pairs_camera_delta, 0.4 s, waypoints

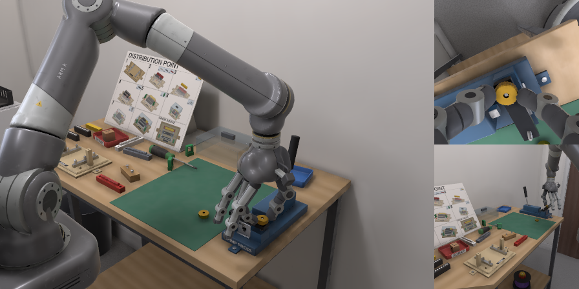R 102 158 963, 0 91 42, -93 16 -33, 22, tips 0 -24 175, 30 95 176, 0 21 177, -30 95 176. Camera 637, 0 -91 -42

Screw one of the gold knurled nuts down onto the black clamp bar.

position x=-1 y=-1 z=+1 rotation rx=+0.1 ry=+37.7 rz=+17.7 grip=-14 thumb thumb_x=+0 thumb_y=+6 thumb_z=-2 index index_x=+0 index_y=+0 index_z=+0 middle middle_x=+0 middle_y=-11 middle_z=-4 ring ring_x=+0 ring_y=+0 ring_z=+0
